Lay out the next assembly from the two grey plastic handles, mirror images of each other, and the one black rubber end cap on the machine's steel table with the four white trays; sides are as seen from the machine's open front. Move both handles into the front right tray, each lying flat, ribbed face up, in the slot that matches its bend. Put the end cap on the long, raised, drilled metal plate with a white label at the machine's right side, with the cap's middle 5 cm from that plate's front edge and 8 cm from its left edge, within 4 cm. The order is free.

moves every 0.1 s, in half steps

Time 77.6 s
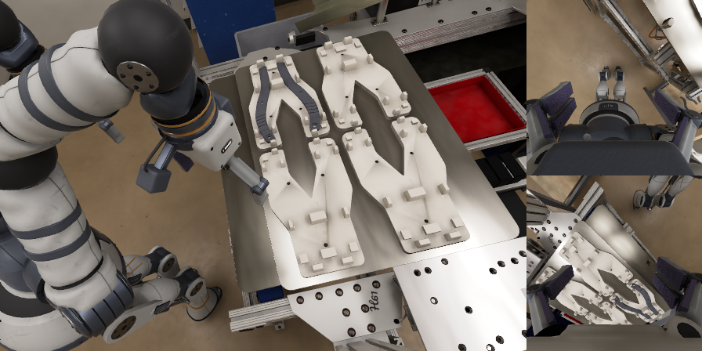C561 R472591298500600500417500556120e411562297 L400602338500600500583500444120e339566357

R500500500500500500460
R501514523500494500460
R503538561500484500460
R505556591500474500500
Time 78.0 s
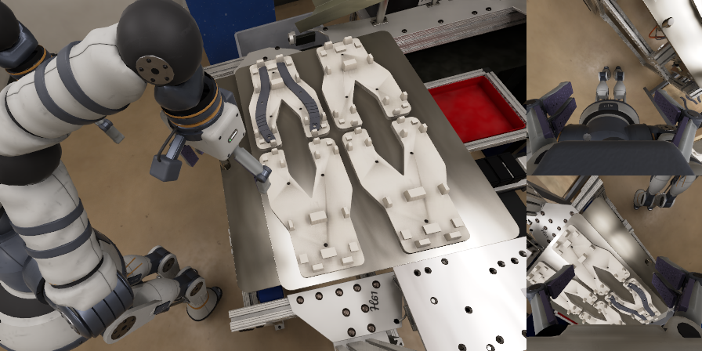C561 R472595305500600500413500550110e411564299 L400602338500600500583500444120e339566357

R505560597502472499460
R505560597504472498460
R505560597504474498469e503532540
R504562600502472499500
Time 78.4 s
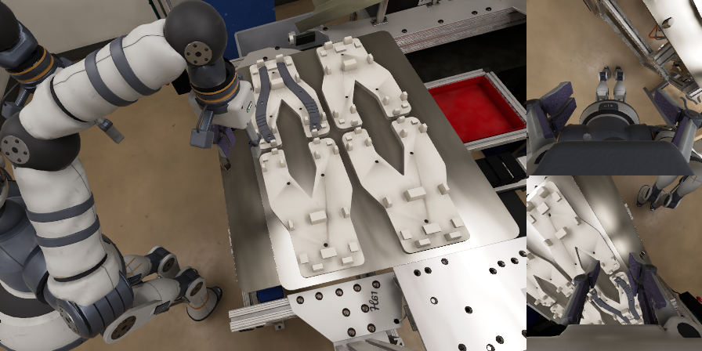C561 R473608325500600500405500532046e411569306 L400602338500600500583500444120e339566356

R504562600502472499500
R505562597504472498500e518522518
R505560597504472498500e526516511
R506560599504472498500e535524516
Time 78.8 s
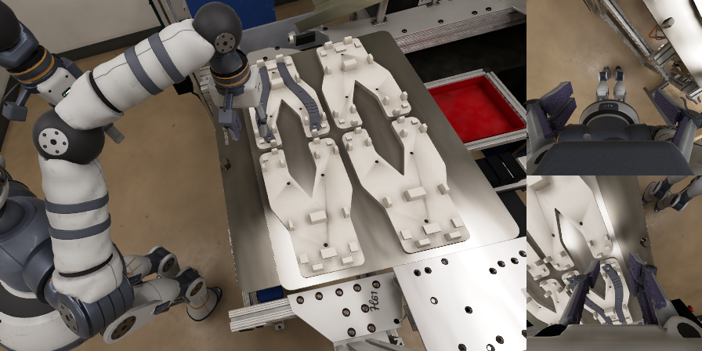C561 R474619342500600500401500516046e415575312 L400602338500600500583500444120e339567357

R506558599503472497500e540530518
R504564600504472498500e548542523
R507560601504472498500
R505550586504476498500
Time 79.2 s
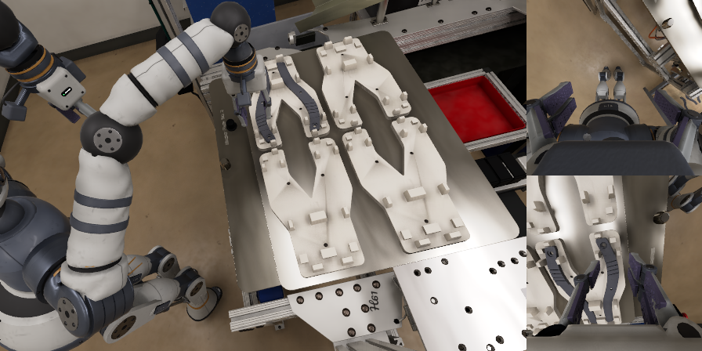C561 R475632364501600500400501494046e425584316 L400602338500600500583500444120e339566356

R505544569504482498500
R504528546504488498500
R504514524
R502504510
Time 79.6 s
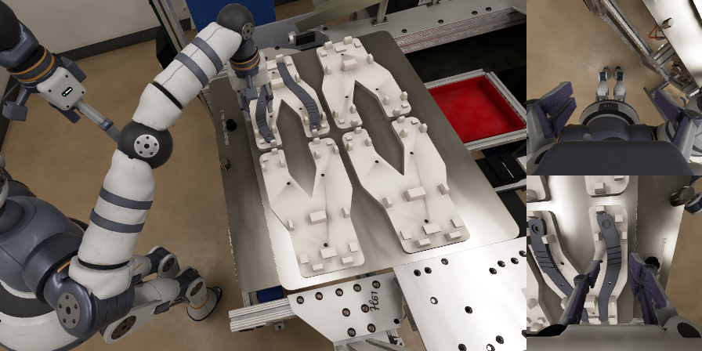C561 R476637371501600501401502487046e434594319 L400602338500600500583500444120e339566357

hold
hold
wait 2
R502514499498498501500
R502530499497498503500
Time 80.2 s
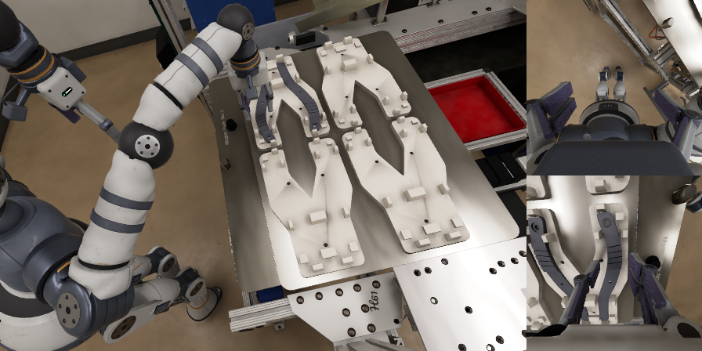C561 R476637372502600502401502487046e434594319 L400602338500600500583500444120e339566357

R503538501
R503532501
R500522500
R499516498
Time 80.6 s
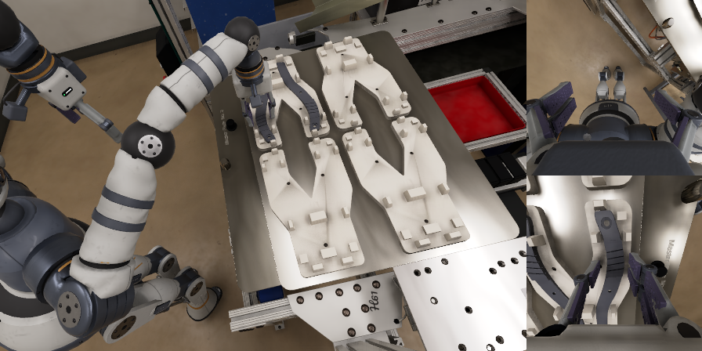C561 R476644372500600500401500486046e433596320 L400602338500600500583500444120e339566357

hold
R500504500
hold
R498500501500500500460
R500500500500500500460
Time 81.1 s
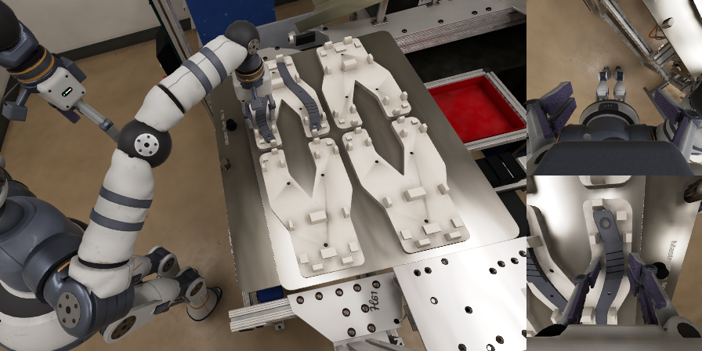C561 R476645372500600501401500486046e432595320 L400602338500600500583500444120e339566357

R500500500500500500460
hold
R500500500498500501461
hold
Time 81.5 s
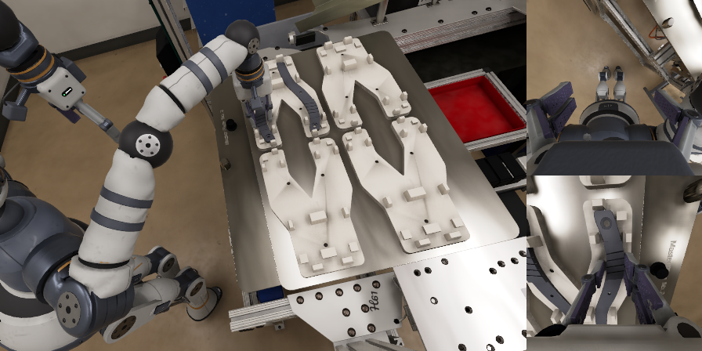C561 R476645372500600500401500486031e433596320 L400602338500600500583500444120e339566357

hold
hold
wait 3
R500476500501500497500
R501454497501506497500
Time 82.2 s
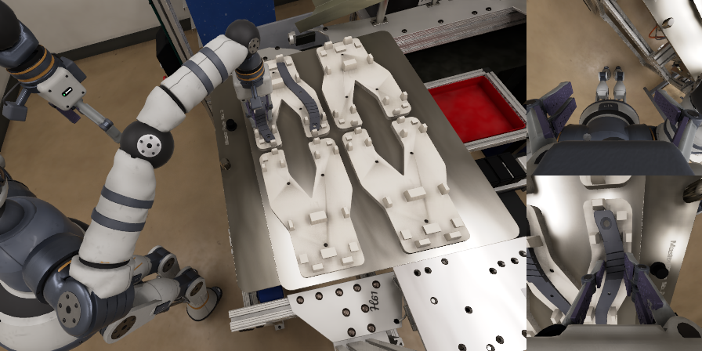C561 R476644372500600500401500486031e433596320 L400602338500600500583500444120e339566357

R513448484504530498500
R528464467504558498500
R538480456502582499500
R542492450500594500500
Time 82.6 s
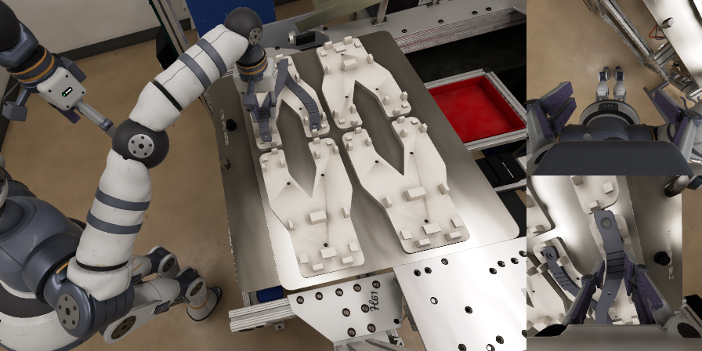C561 R481636366502600502402501522031e434590317 L400602338500600500583500444120e339566357

R544500449499598503500
R544500449499600503500
R543500452501600502500
R542500455501598502500
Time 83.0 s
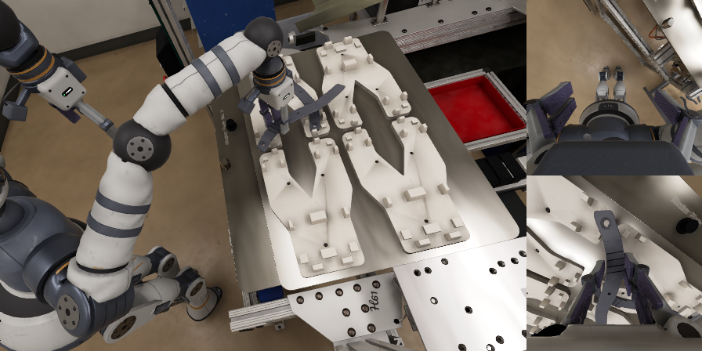C561 R490636356501600501439500579031e436589315 L400602338500600500583500444120e339566357

R544500454501600502500
R545502456501600502500
R547500457501598502500
R547500457502600499500
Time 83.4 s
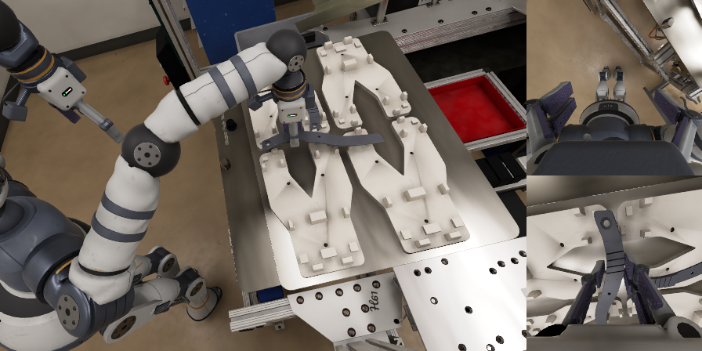C561 R497636348500600501495499600031e442589311 L400602338500600500583500444120e339566357

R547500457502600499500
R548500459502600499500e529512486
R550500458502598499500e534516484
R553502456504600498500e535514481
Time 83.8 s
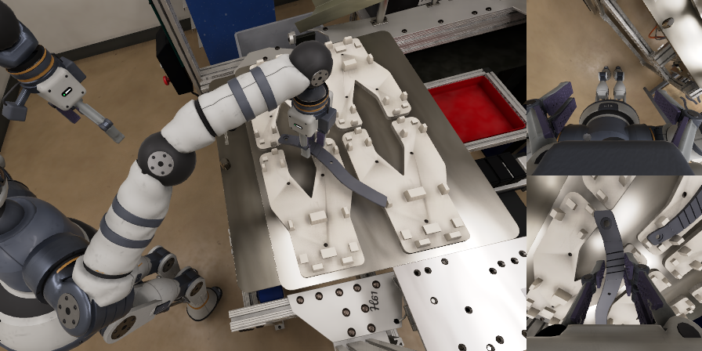C561 R508636338501600502567498574031e448591308 L400602338500600500583500444120e339566357

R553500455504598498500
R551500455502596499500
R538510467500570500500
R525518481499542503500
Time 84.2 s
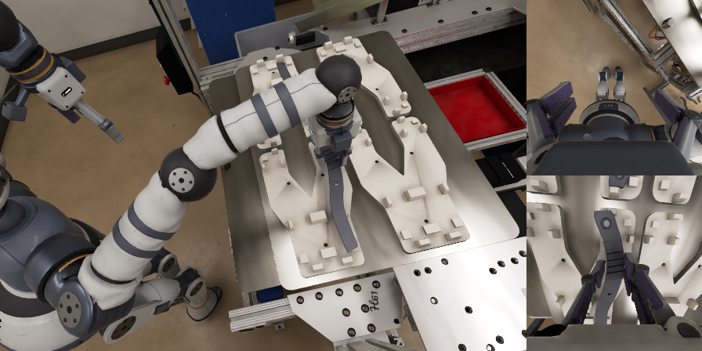C561 R518637330502600502598497521031e456595302 L400602338500600500583500444120e339567357

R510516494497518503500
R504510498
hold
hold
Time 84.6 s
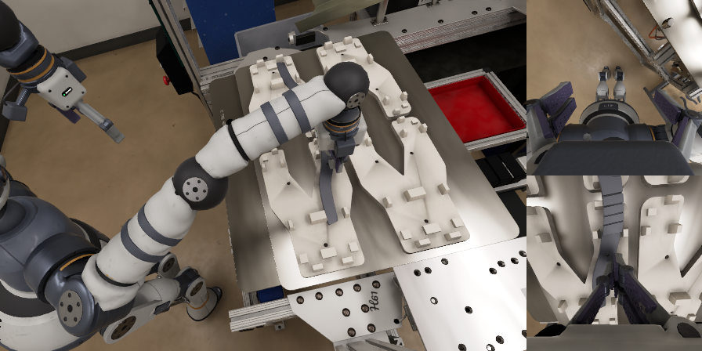C561 R519639329501600500599499513000e460598300 L400602338500600500583500444120e339567357

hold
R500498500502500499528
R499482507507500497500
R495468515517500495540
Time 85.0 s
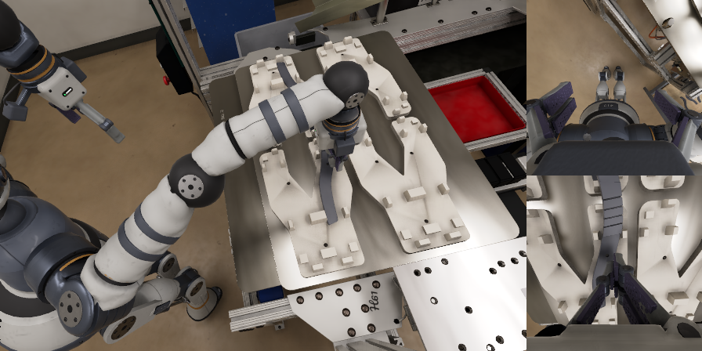C561 R519638329502600503599498513000e458596301 L400602338500600500583500444120e339567357

R495474524526498500540
R494492533529498508540
R495504536531498513529
R494504539531498513500
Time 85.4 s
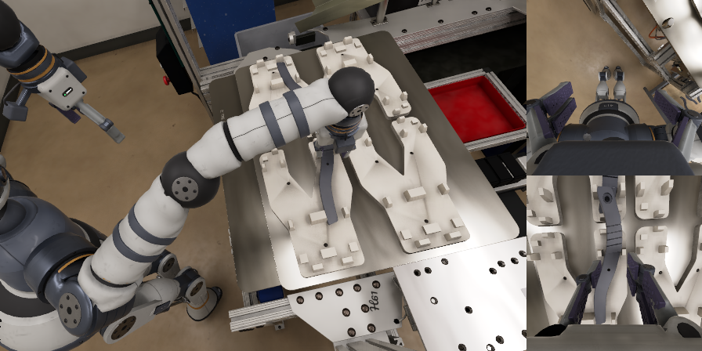C561 R518636336497597524599500513042e457593299 L400602338500600500583500444120e339567357

R494498537533498512500
R495494536533498512500
R497492536533498512500
R498490533531496513500
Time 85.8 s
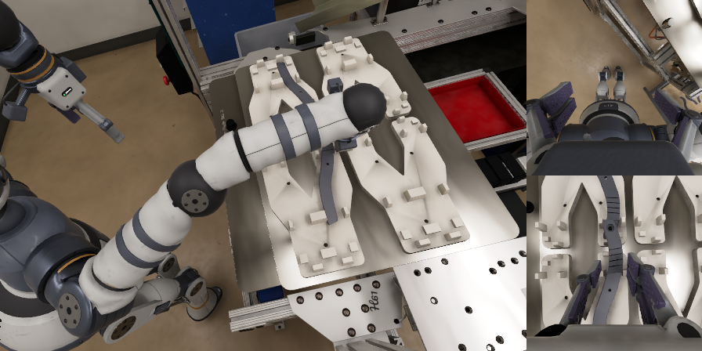C561 R517635343490590543599504515042e460593296 L400602338500600500583500444120e339567357

R497488525526498511500
R501490517521498509500
R500494511
R500498504505500502500
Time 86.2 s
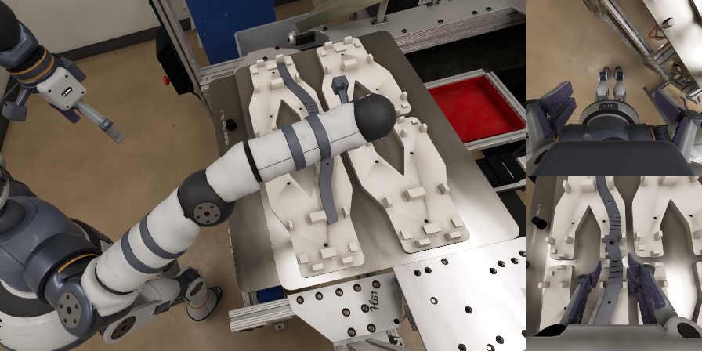C561 R517633347484582555598508518042e464596293 L400602338500600500583500444120e339567357

hold
hold
hold
hold
R501514502496500502500
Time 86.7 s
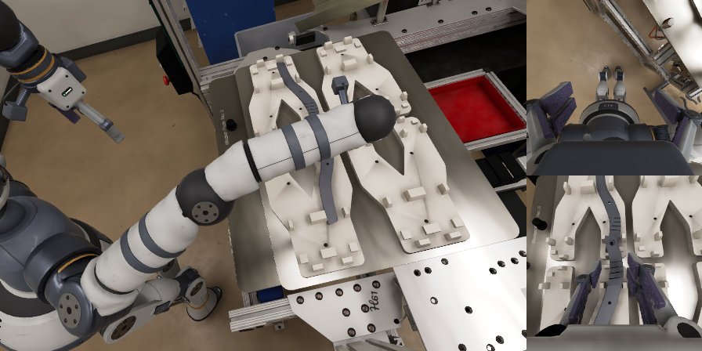C561 R517633347483582555598508517042e463595293 L400602338500600500583500444120e339567357

R501530502494500502500
R501538502494500502500
R500532500
R499524498
